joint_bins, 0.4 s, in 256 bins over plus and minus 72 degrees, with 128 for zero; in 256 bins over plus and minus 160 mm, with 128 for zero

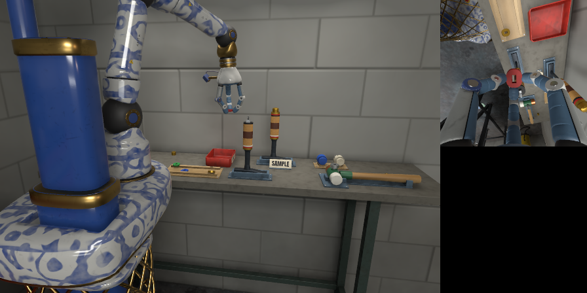R joints 28 7 -13 107 -1 62 4, 362 -268 265, 2 -7 -100, 71 -70 6, 24, tips 0 -22 146, 21 12 146, -12 7 146. Torso joints 527. Base. Camera -684 -406 431, 95 16 -28, 17 -99 -1

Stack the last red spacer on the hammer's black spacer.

137 139 126 111 131 134 95 16 128 128 128 128 128 128 128 128 128 128 128 128 128
